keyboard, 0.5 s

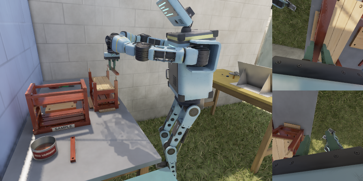R -186 298 1493, 0 100 0, 68 0 73, 45. L -175 306 1207, 0 100 0, -93 0 -37, 21. Base. Camera 1402, 1 37 93, 100 -4 0

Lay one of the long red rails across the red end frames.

L> a8 f3 w7 x20
